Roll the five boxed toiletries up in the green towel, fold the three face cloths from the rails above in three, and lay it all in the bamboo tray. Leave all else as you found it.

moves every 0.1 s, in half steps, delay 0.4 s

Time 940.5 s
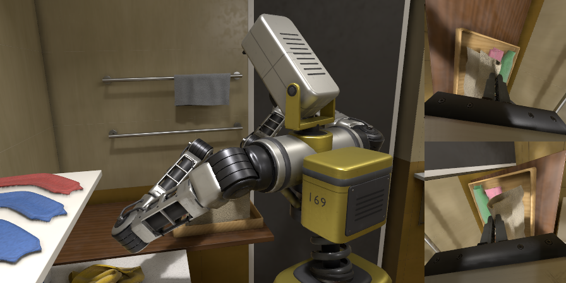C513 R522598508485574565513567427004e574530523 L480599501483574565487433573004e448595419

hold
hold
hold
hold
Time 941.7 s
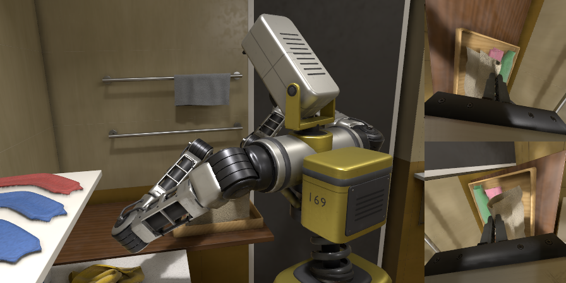C513 R522598508485574565513567427004e574530523 L480599501483574565487433573004e448595419

R496520505 L499518504
R498518509497500500500 L499516507497500500500
R498514512 L498514512
R498512516497500500500 L498512516497500500500
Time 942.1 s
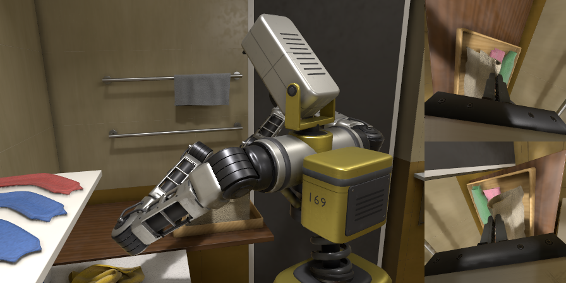C513 R521602509485575565513566426004e573533523 L480602501483575564487434574004e448596418

R496512517496500499500 L496510517
R497510520 L497510520498500499500
R495510522 L495510522497500498500
R495510522497500500500 L495510522
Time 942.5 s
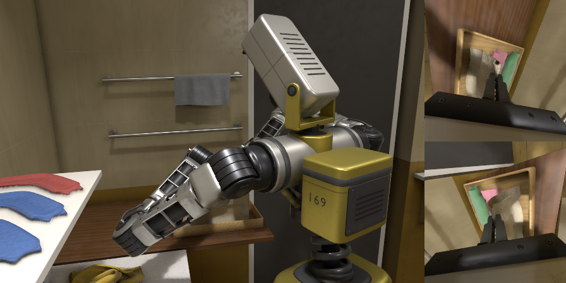C513 R521605511485576563513565425004e575535525 L479605503483576563487435575004e449597419

R497510520 L497510520497500500500
R498512519497500500500e507502503 L498512519
R498514516e506498502 L496514517497500500500
R496514515498500499500e505504504 L498516516
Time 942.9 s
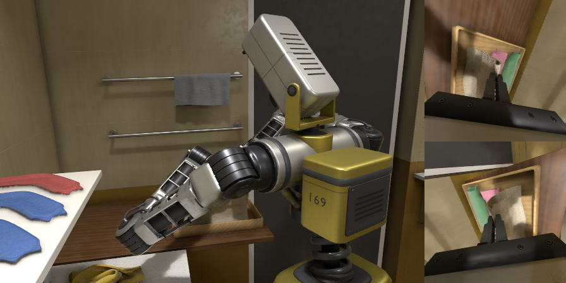C513 R520608515485577562513564424004e577537526 L478608508484577562486436576004e450597422

R498516516498500499500 L498514516
R498516516497500500500 L498514516498500499500
R498516516497500500500 L496516515
R496516515 L498516516497500500500
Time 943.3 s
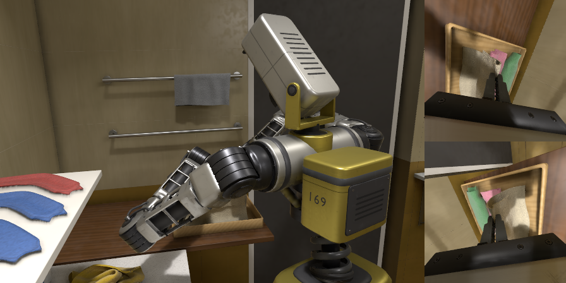C513 R519610519485578561513562423004e578537527 L478610512484578560487438577004e451598424

R497516513497500500500 L499516514
R499518514 L497516513
R499518514498500499500 L497518513498500499500
R497518513498500499500 L497520513
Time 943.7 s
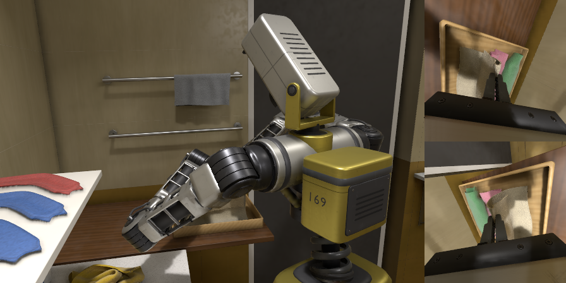C513 R519613522486579560514561422004e579539528 L477613515484579560486439578004e452598425

R496518512497500500500 L497518513498500499500
R498518512 L498518512497500500500
R500516510 L500514510
R499512507498500499500 L499510507
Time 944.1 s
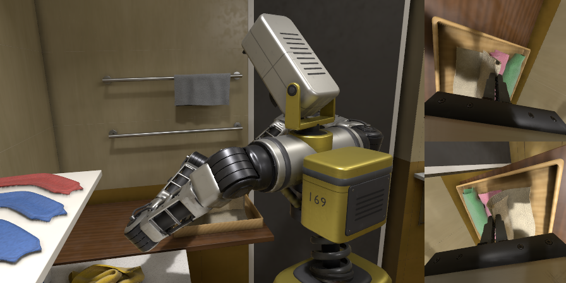C513 R518617525486580559514560421004e580541528 L477617518484580558486440578004e453599427

R499508504 L499508504498500499500
L499506502
hold
hold
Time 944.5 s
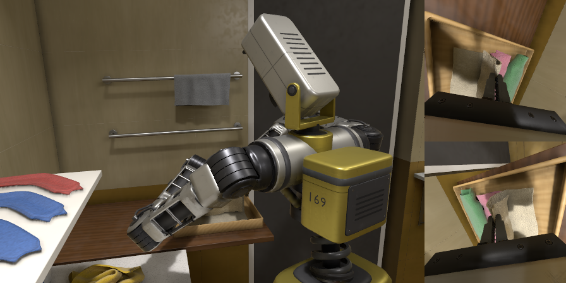C513 R518621528486580558514559421004e581544529 L476621521484580558486441579004e455600428

R500502497 L500502497
R500506497 L501506496
R501510496497498500500 L501510496
R501512493 L501512493497500500500
